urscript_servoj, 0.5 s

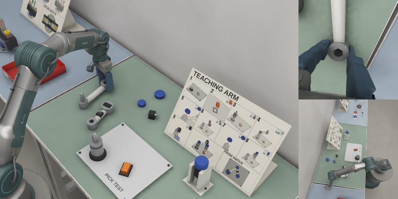R joints -21 41 76 0 63 24, 637 230 20, 0 -1 -100, 6 100 -1, 49. Torso joints 17. Base. Camera -37 -832 1134, 48 53 -70, 74 -67 0
servoj([-0.3638, 0.7097, 1.3310, -0.0051, 1.1015, 0.4235])
rq_move(117)
set_torso([0.017])
set_base([0.000, 0.000, 0.0000])

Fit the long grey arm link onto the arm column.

servoj([-0.3391, 0.5791, 1.3765, -0.0120, 1.1920, 0.2042])
rq_move(145)
